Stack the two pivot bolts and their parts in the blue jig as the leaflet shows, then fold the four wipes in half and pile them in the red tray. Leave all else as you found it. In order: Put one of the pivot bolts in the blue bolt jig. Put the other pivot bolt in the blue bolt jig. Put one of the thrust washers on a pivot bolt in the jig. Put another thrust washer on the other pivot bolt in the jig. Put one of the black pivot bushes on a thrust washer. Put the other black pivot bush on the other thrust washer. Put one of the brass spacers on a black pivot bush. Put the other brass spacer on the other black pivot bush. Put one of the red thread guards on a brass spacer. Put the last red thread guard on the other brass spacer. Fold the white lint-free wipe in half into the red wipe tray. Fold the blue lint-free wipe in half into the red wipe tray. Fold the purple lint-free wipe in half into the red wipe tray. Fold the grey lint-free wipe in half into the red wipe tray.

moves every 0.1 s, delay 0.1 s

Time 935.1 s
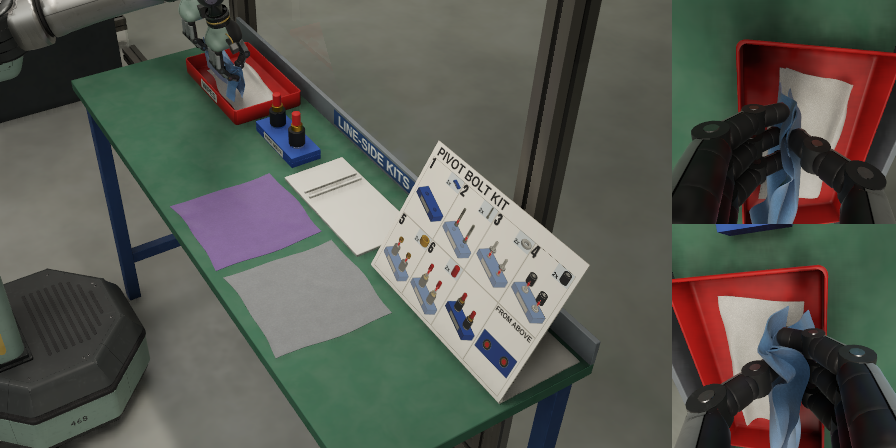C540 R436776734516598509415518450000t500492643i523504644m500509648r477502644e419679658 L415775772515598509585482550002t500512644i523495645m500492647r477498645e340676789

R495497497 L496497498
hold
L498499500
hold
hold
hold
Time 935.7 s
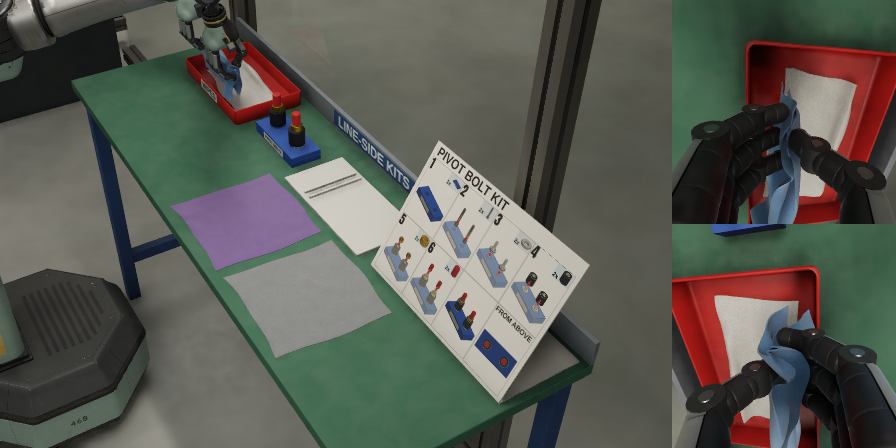C540 R435775733515598509415518450000t500492643i523504644m500509648r477502644e419678657 L414775772515598509585483550002t500512644i523495645m500492647r477498645e339675790

hold
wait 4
R499500500 L499500500
R499501500 L499501500
R499503499 L499503500
R500504499 L500505500
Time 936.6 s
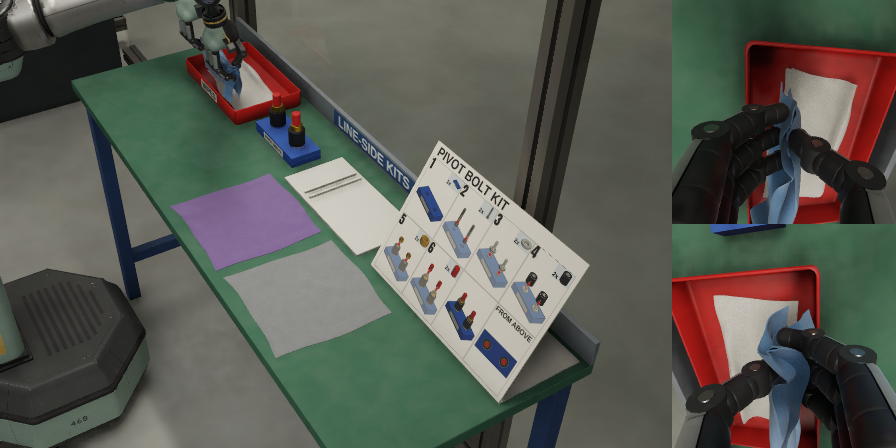C540 R435776733515598509415518450000t500492643i523504644m500509648r477502644e419678657 L414775772515598509585483550002t500512644i523495645m500492647r477498645e339675790

R500505500 L500505500
R500505500 L500505500
R500505500 L499505500
R500505500 L499505500
R499505500 L499505500
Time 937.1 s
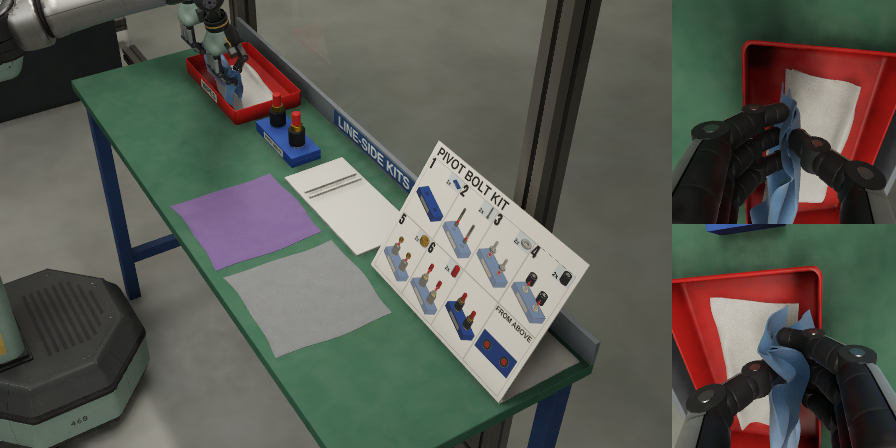C540 R435779733515598509415518450000t500492643i523504644m500509648r477502644e419680658 L415778772515598509585483550002t500512644i523495645m500492647r477498645e340677790

R500504500500500500500 L500505500
R500504500 L500505500
R500505500 L500504500
R500505500 L500504501
R501504500 L500504501
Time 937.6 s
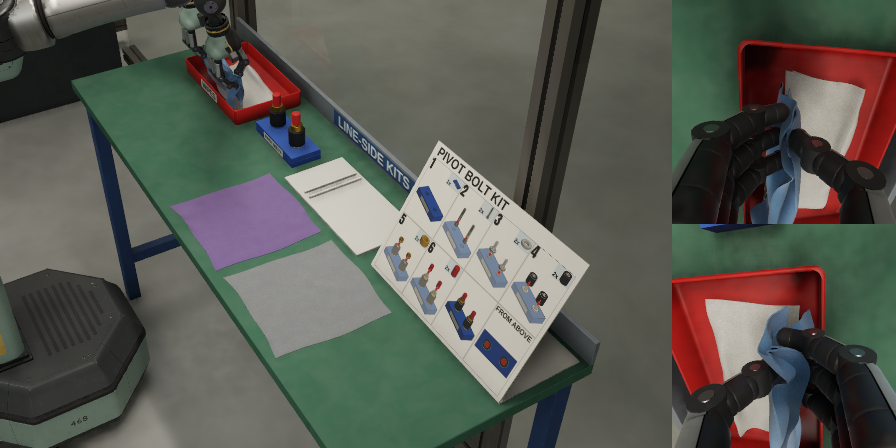C540 R436782733515598509415517450000t500492643i523504644m500509648r477502644e419682659 L415781772515598509585483550002t500512644i523495645m500492647r477498645e341679790

R501504500 L500505500
R501505500 L500505500
R501505500 L501504501
R501504501 L501504501
R501504501 L501504501
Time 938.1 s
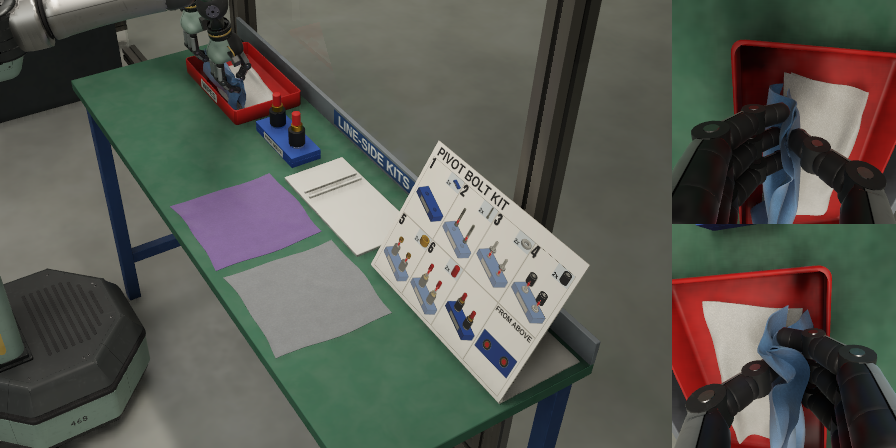C540 R437785734515598509415518450000t500492643i523504644m500509648r477502644e419684660 L416784773515598509585483550002t500512644i523495645m500492647r477498645e342681789

R501504500 L501504501
R501504500 L501504501
R501504501 L501504501
R501504501 L501504502
R502504501 L501504502
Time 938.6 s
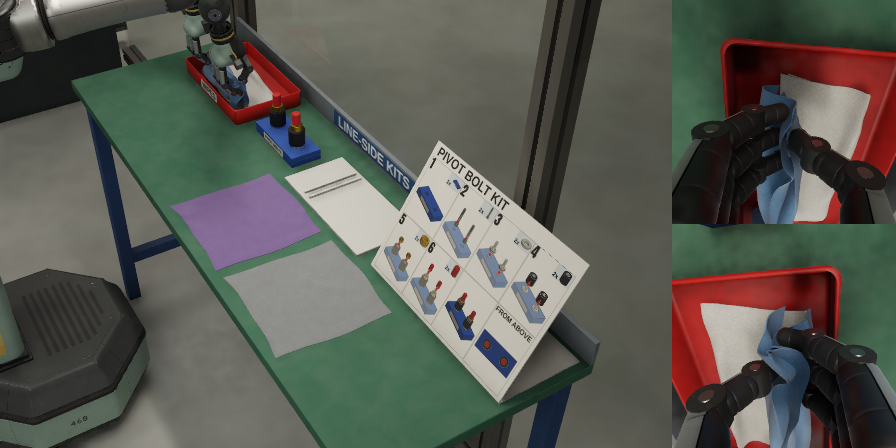C540 R438788735515598509415517450000t500492643i523504644m500509648r477502644e419686661 L417787774515598509585483550002t500512644i523495645m500492647r477498645e343683788

R502503501 L501504501
R502504501 L502504501
R502504501 L502504501
R502504501 L501504501
R501503501 L501503501
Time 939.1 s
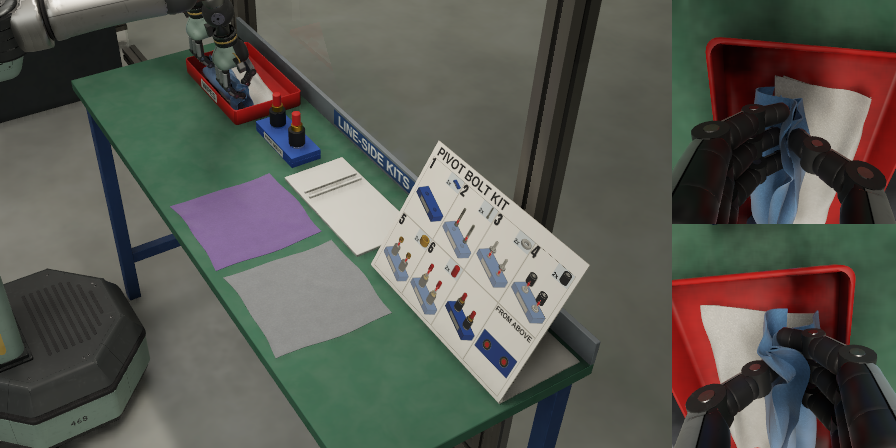C540 R439791736515598509415518450000t500492643i523504644m500509648r477502644e419688662 L419790774515598509585483550002t500512644i523495645m500492647r477498645e344685787

R501503501 L502503502
R502503501 L502503502
R503504501 L502503501
R503504501 L502504501
R502503501 L502504502
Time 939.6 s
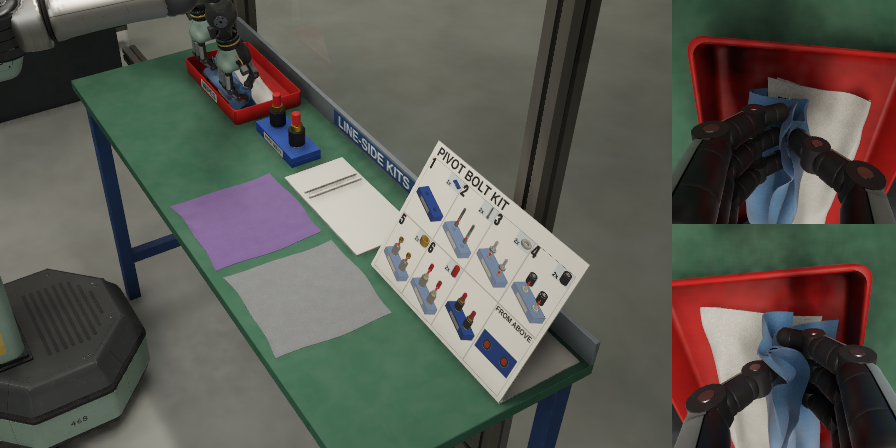C540 R441793737515598509415517450000t500492643i523504644m500509648r477502644e418689664 L421792775515598509585483550002t500512644i523495645m500492647r477498645e345687786

R502503501 L502503502
R502503501 L502503502
R503503501 L502503502
R503503502 L503502502
R503502502 L503502502
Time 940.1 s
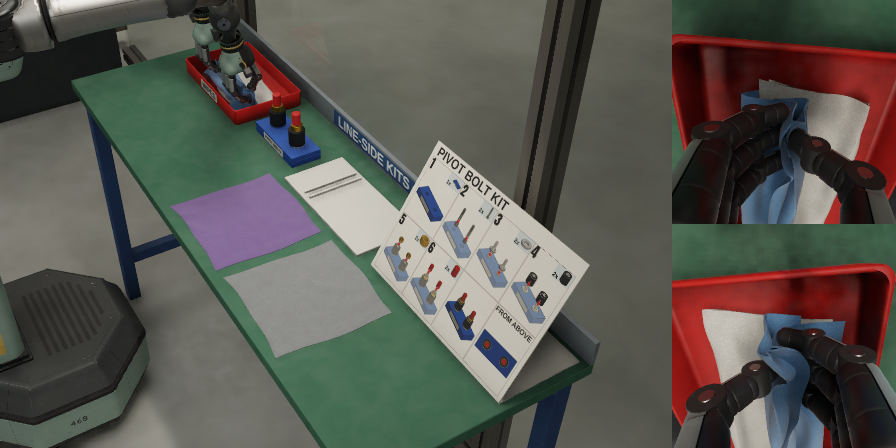C540 R443795738515598509415518450000t500492643i523504644m500509648r477502644e418691665 L422794777515598509585483550002t500512644i523495645m500492647r477498645e346689785

R503501502 L503502502
R503501502 L503502502
R503501502 L503502502
R504501502 L503501502
R504501502 L503501503
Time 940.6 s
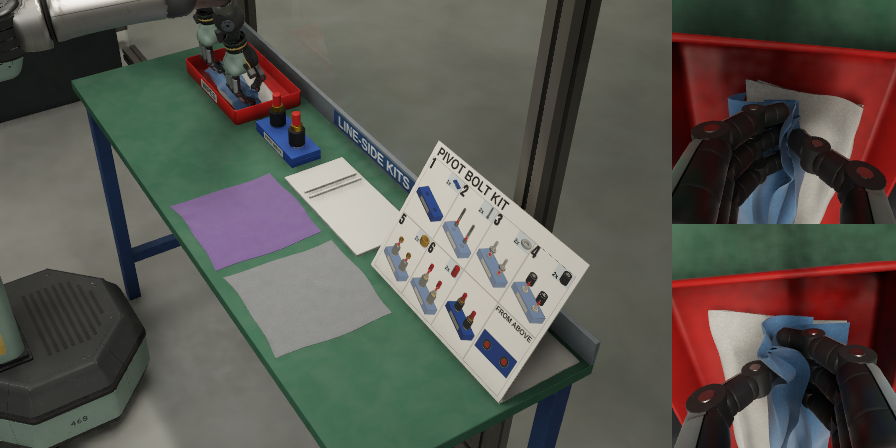C540 R445797739515598509415517450000t500492643i523504644m500509648r477502644e417693667 L425796778515599509585483550002t500512644i523495645m500492647r477498645e348691783

R504501502 L503501503
R503501502 L503501503
R503500502 L504500503i500504498
R503499501 L503500502
R502499501 L501499501
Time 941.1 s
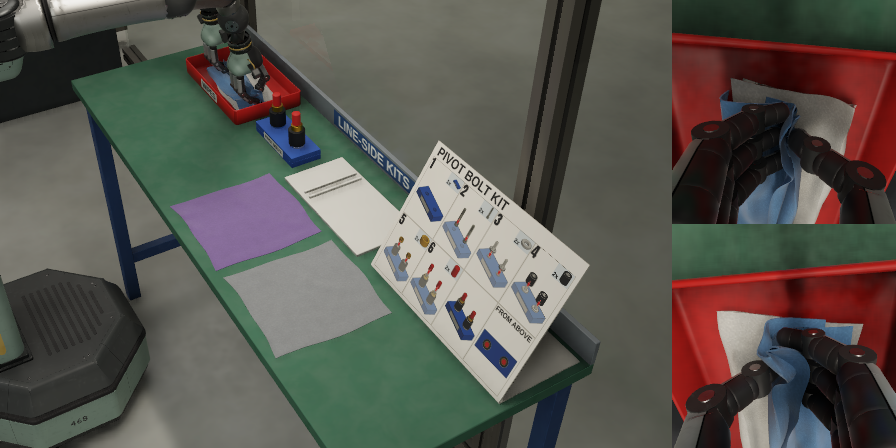C540 R448797741515598509415517450000t500492643i523504644m500509648r477502644e416694670 L428797780515599509585483550002t500512644i523495645m500492647r477498645e349693781

hold
L499499500
R500499499
hold
R499499499
hold
R498496499 L498497500
R498494499 L497494499
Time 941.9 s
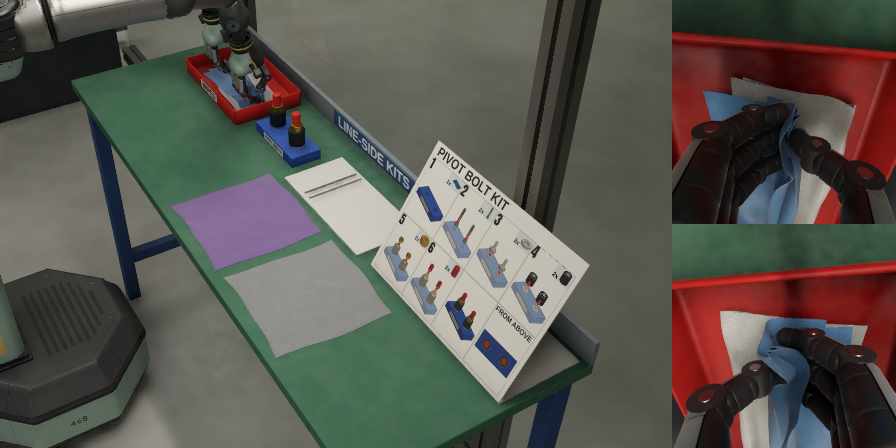C540 R448797741515598509415518450000t500492643i523504644m500509648r477502644e416694670 L428797780515598509585483550002t500512644i523495645m500492647r477498645e349693780

R497491498 L496490499
R495488497 L495487498
R492484495 L493484496
R489482494 L489483494
R486484492 L486484492e494485506
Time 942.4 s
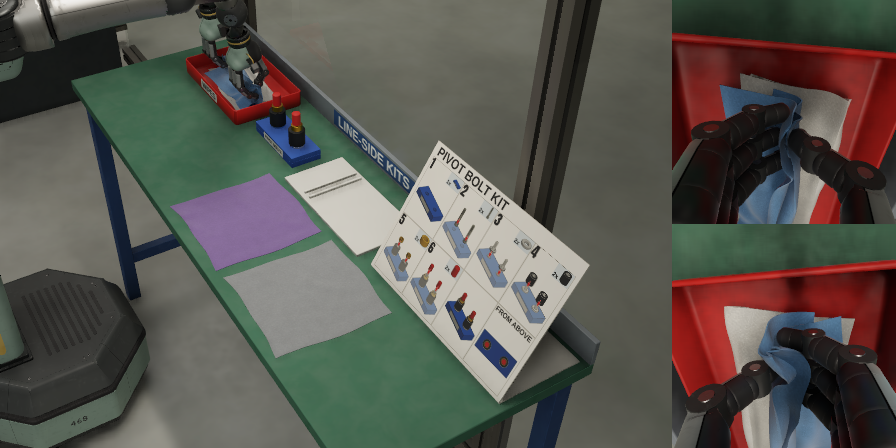C540 R447792740515598509415518450000t500492643i523504644m500509648r477502644e417690667 L426791779515598509585482550002t500512644i523495645m500492647r477498645e348689782

R484487490e502488492 L483487490
R482491489e502490492 L481491490
R481494489e503496490 L481494490
R480497489e503499491 L480497489
R481498489 L480498488
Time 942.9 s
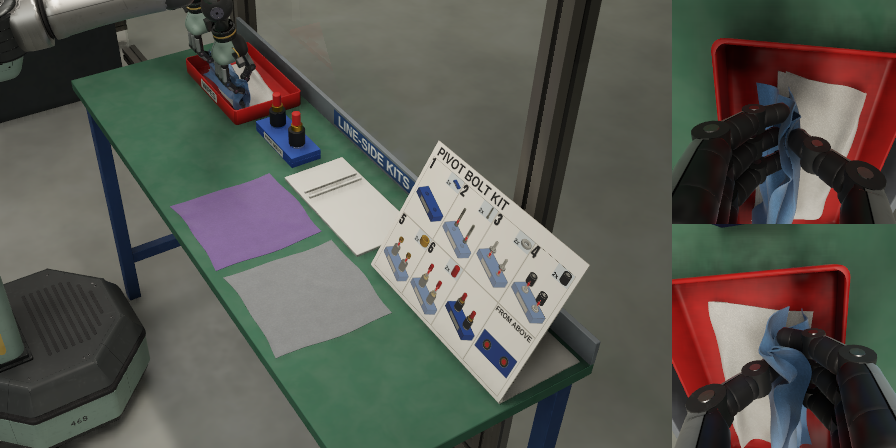C540 R438787735515598509415518450000t500492643i523504644m500509648r477502644e419685661 L418786774515598509585482550002t500512644i523495645m500492647r477498645e343682788

R481499488 L480499488
R480499488 L480500489
R480499489 L481499489
R481499489 L481498489
R482494490 L482494490
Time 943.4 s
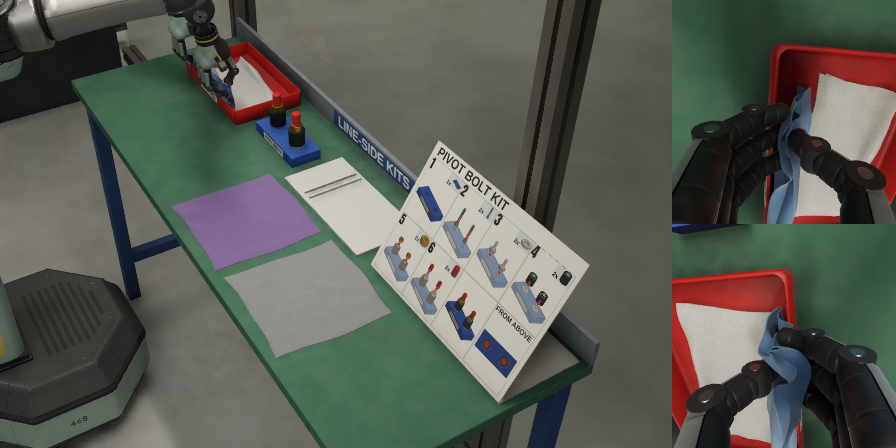C540 R428786729515598509415518450000t500492643i523504644m500509648r477502644e420684655 L408785768515598509585482550002t500512644i523495645m500492647r477498645e339680792

R485488491 L484489491
R489483493 L488484493
R493481496 L493480496
R497478499 L498478499
R501478501 L501479501
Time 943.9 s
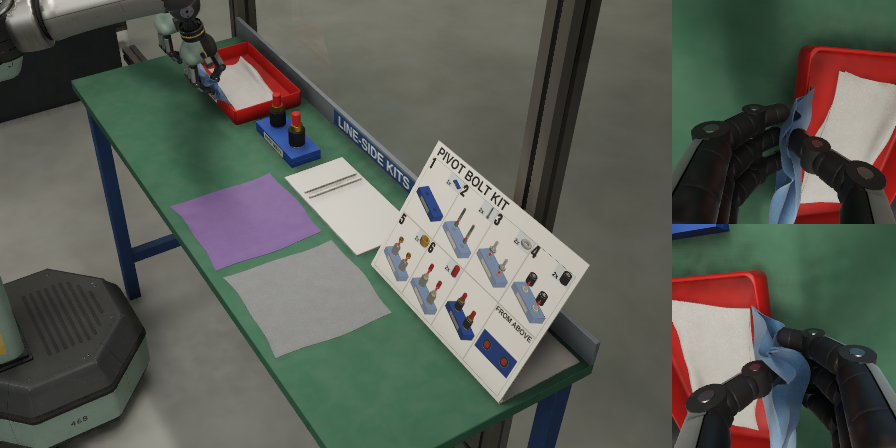C540 R421781725515598509415518450000t500492643i523504644m500509648r477502644e421680651 L401780764516598509585482550002t500512644i523495645m500492647r477498645e335676795

R506481503 L506481503
R510484506 L510483506
R514487508e496492509 L514487509
R516490510 L516491510
R517494511500500500500 L517494511
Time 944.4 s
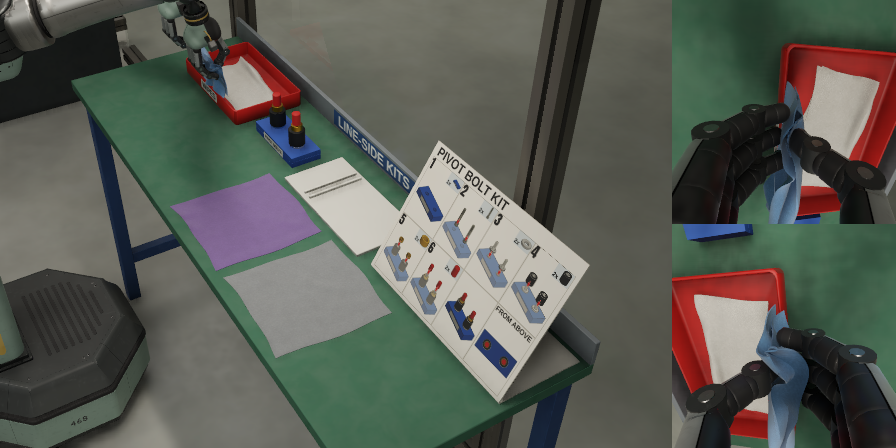C540 R426771727515598509415517450000t500492643i523504644m500509648r477502644e419675652 L405770766515598509585483550002t500512644i523495645m500492647r477498645e334671794

R517497510 L517496511
R518498510 L518499510
R518499510 L518500510
R517500509 L517500511
R517500510 L517500511
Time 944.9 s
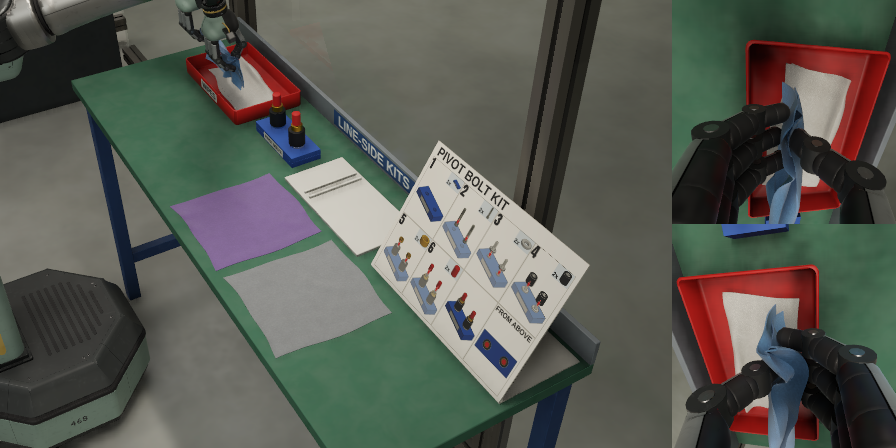C540 R436769734515599509415517450000t500492643i523504644m500509648r477502644e418675657 L415768772515599509585483550002t500512644i523495645m500492647r477498645e339672790

R517500510 L517500511e513504486
R518500510 L517500511
R518501510 L518500511
R518501510 L517501510
R518501510 L517501510
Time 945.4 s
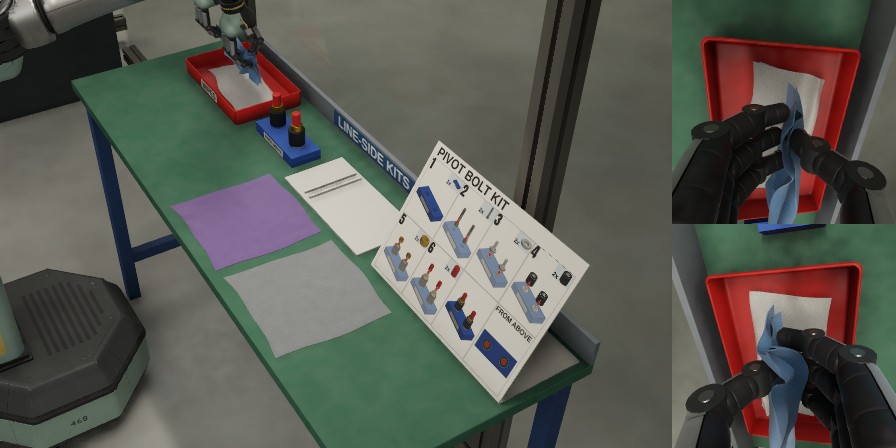C540 R446770739515599509415517450000t500492643i523504644m500509648r477502644e416677665 L425769778515599509585483550002t500512644i523495645m500492647r477498645e344675783

R517501511 L518501511
R516503510 L517504511
R516505509 L515506510
R513507507 L512506508
R509507505 L508506505
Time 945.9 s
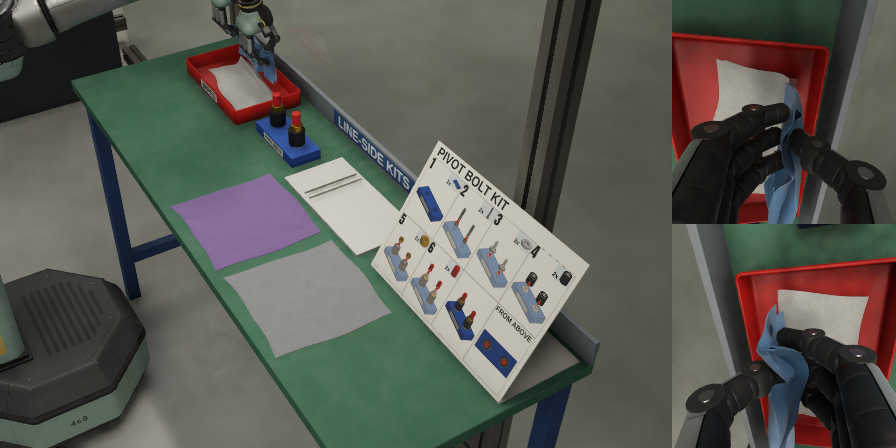C540 R456772745515599509415517450000t500492643i523504644m500509648r477502644e412681674 L435771784515599508585483550002t500512644i523495645m500492647r477498645e352681774

R505505503 L505504503
R502503501 L502503501
R500500500 L500500501
L498500500
hold
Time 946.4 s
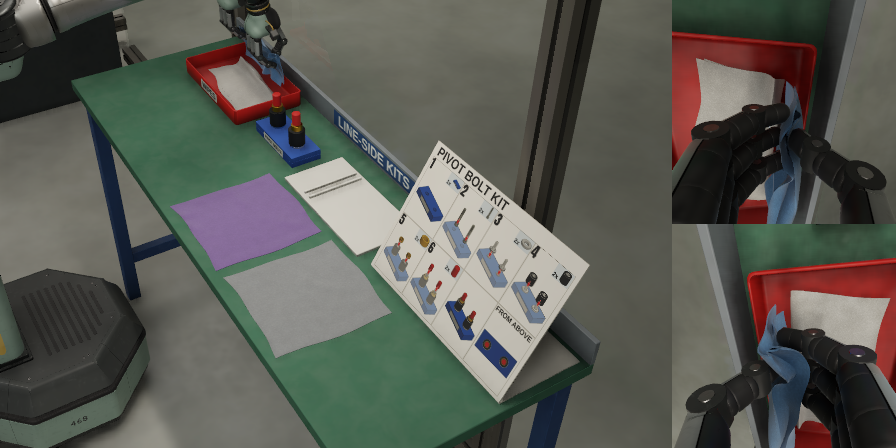C540 R459775748515598509415517450000t500492643i523504644m500509648r477502644e410684679 L439774786515599509585483550002t500512644i523495645m500492647r477498645e355685769

hold
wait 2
L497499499
L496499499
hold
hold
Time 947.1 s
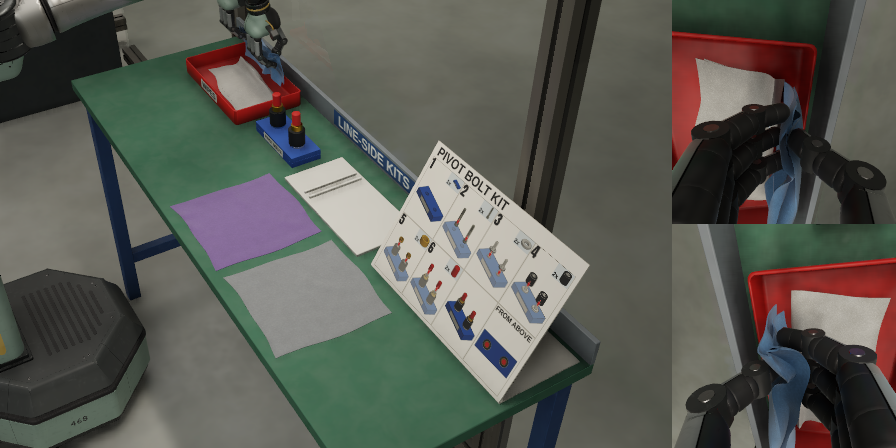C540 R460775748515598509415517450000t500492643i523504644m500509648r477502644e410684679 L439774786515599509585483550002t500512644i523495645m500492647r477498645e354685769

hold
hold
hold
hold
hold
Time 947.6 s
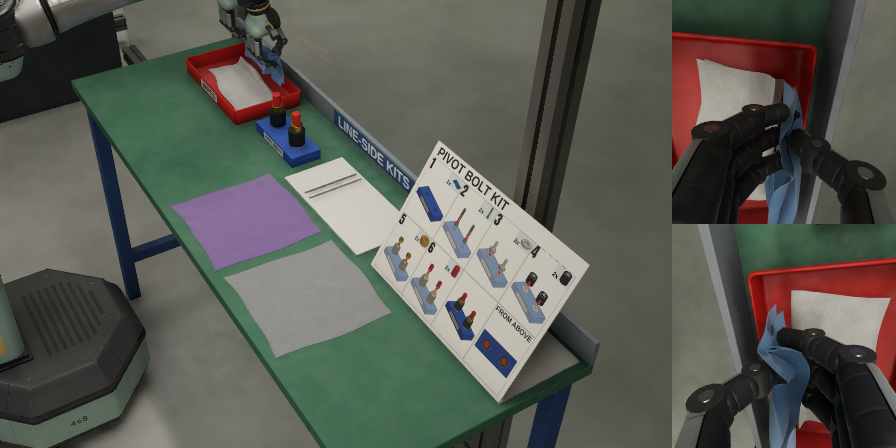C540 R460775748515598509415517450000t500492643i523504644m500509648r477502644e410684679 L439774786515599509585483550002t500512644i523495645m500492647r477498645e354685769

R498501499 L497501499
R498502498 L497502499
R498504498 L497504499
R498505498 L497505499
R498507499 L497507499
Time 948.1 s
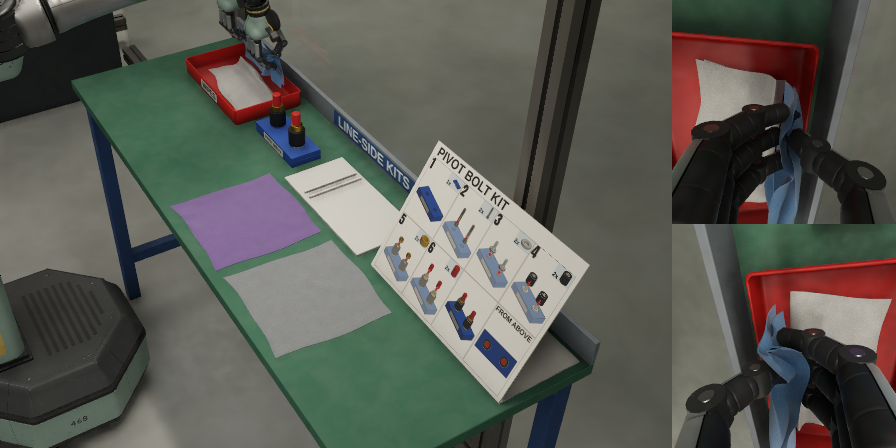C540 R459776747515598509415517450000t500492643i523504644m500509648r477502644e411685679 L439775786515598509585483550002t500512644i523495645m500492647r477498645e354686770

R498509499 L497509499
R498510499 L496510499
R498510498 L496509499
R497509497 L496509499
R496509497 L495510498
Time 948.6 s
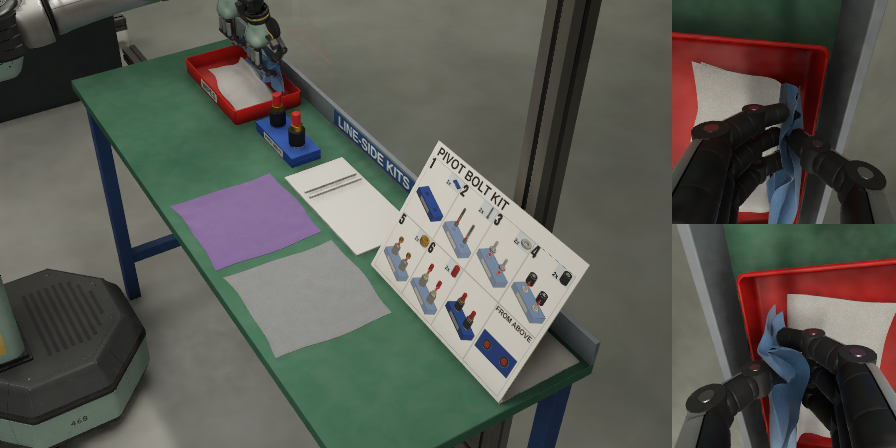C540 R459782747515598509415517450000t500492643i523504644m500509648r477502644e411688679 L438781786515598509585483550002t500512644i523495645m500492647r477498645e354689770

R495509497 L495509497
R495509497 L494509498
R495508497 L494508498
R494509497 L493509497
R494509496 L493508497
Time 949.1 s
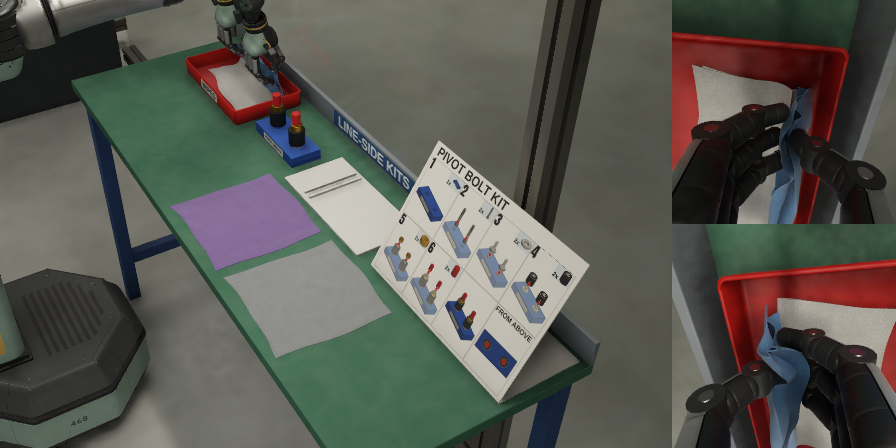C540 R457787746515598509415517450000t500492643i523504644m500509648r477502644e412691678 L436786785515599509585483550002t500512644i523495645m500492647r477498645e354691772

R494508496 L493508496
R494507496 L493508496
R493508496 L493508497
R493508495 L492508497
R493507495 L492507496
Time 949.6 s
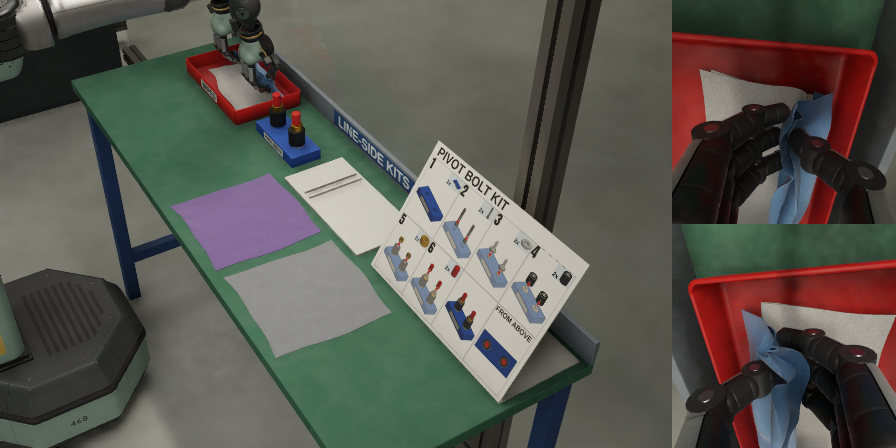C540 R454792745515598509415517450000t500492643i523504644m500509648r477502644e413693675 L434791783515598509585483550002t500512644i523495645m500492647r477498645e352692775

R492507495 L492506496
R492506495 L491506496
R491505495 L490505495
R491503495 L490504495
R492502495 L492502496
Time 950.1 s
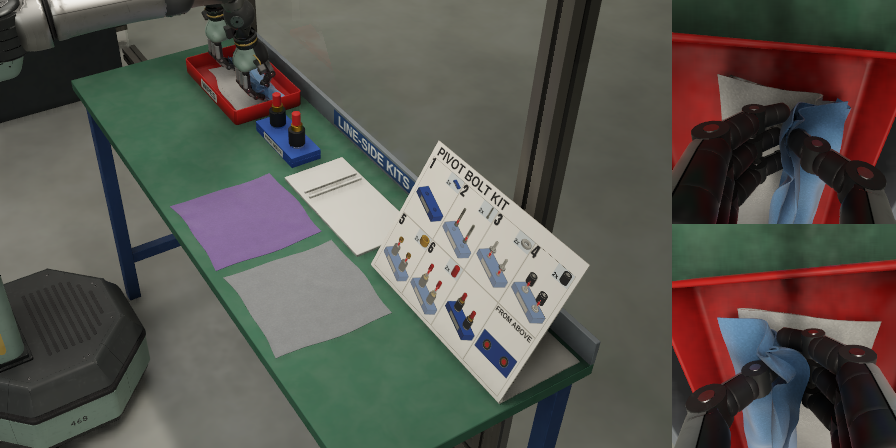C540 R451796742515598509415517450000t500492643i523504644m500509648r477502644e415694672 L430795781515598509585483550002t500512644i523495645m500492647r477498645e350693778

R493501496 L493501496
R495500496 L494500497
R497500497 L496500498
hold
hold
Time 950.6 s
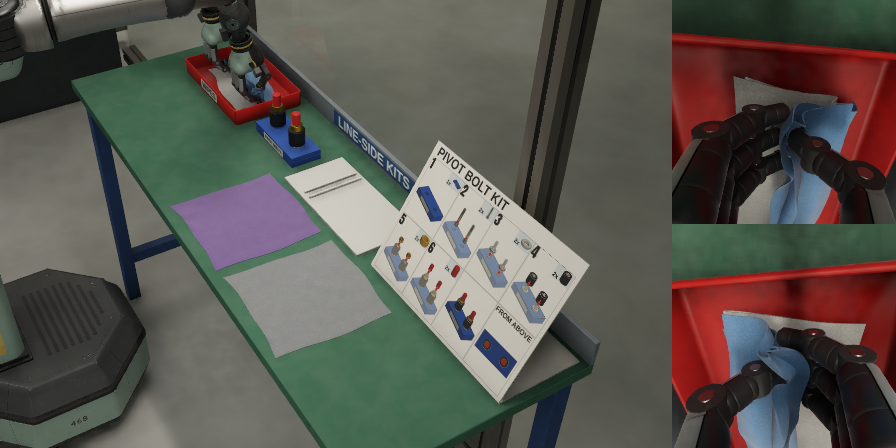C540 R448797741515598509415517450000t500492643i523504644m500509648r477502644e416694670 L427796779515598509585483550002t500512644i523495645m500492647r477498645e349692781

hold
R498499499
hold
L499499500
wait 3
Rt500508496i500501500m500489496r500501500 Lt500489495i500501499m500509496r500502499
R498499499t500499500i500507502m500498498r500508502 L498498499t500498498i500494500m500500498r500494500
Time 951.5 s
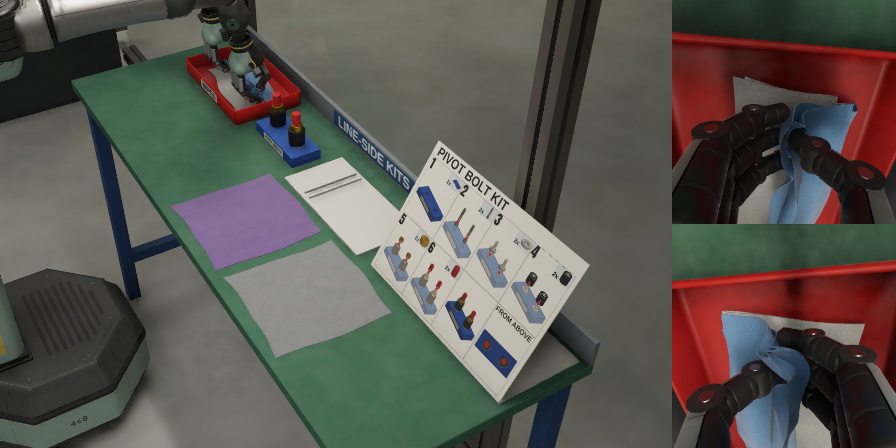C540 R448797741515598509415517450000t500492643i523504644m500509648r477502644e416694670 L428796780515598509585483550002t500512644i523495645m500492647r477498645e349693781

R497499498499500501500t500489502i500514503m500508499r500516503 L496498498500500501500t500507501i500487502m500490500r500485502
R496498497499500502500t500486502i500515502m500512499r500516502 L495498498499500502500t500511502i500486502m500487500r500483502
R495498497499500502500t500487502i500511501 L495499497499500502500t500512502i500489501m500488500
R494498497499500502500 L495499497499500502500t500507501m500494500
R494498497499500502500 L494498496498500502500
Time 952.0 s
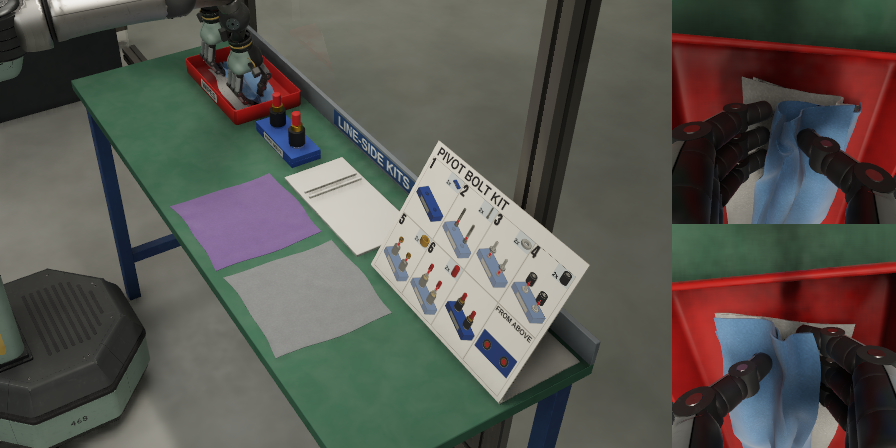C540 R447796740512599507415514450022t500480645i523519646m500520647r477519646e416694670 L426796779512599508585485550024t500521645i523480646m500480647r477481647e349692780

R494498497499500502500r500501500 L494498497498500502500
R494498497498500502500 L494498497499500502500
R494498497498500502500 L494498497499500502500
R494498497499500502500 L494498497499500502500
R494498496499500503500 L494498497499500503500
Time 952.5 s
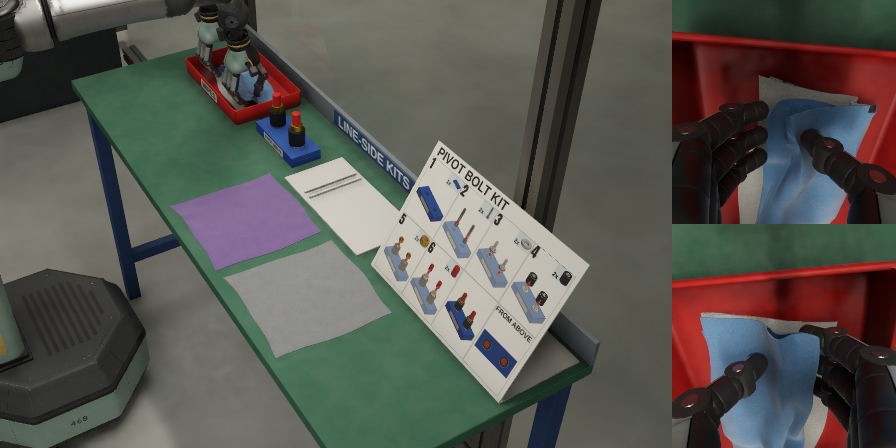C540 R444796739509599505414510449026t500477645i523521646m500521647r477521646e416693670 L424795777509599505586490551026t500523645i523479646m500479647r477479647e349692780

R495498496 L494497496499500503500
R495497497499500502500 L494497497498500502500
R494497497498500502500e498496507 L494497497498500502500
R494496498498500502500e496497508 L494497498499500502500
R495496498499500502500 L494496497499500502500
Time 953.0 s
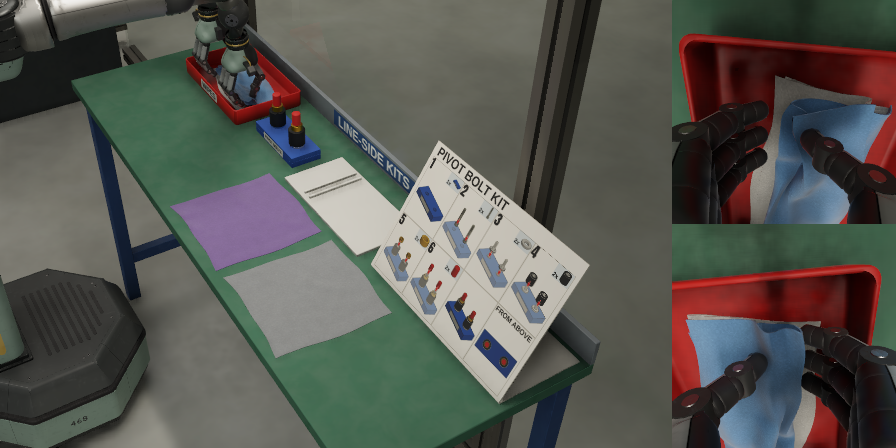C540 R442795737504600502414505449026t500477645i523521646m500521647r477521646e416692670 L421794775504600502586495551027t500523645i523479646m500479647r477479647e349691780

R495496497499500502500 L495496497499500502500
R495496496499500502500 L495496497499500502500
R495496497499500502500 L494496497499500502500
R495496497499500502500 L494496497
R495495498 L495496498499500501500
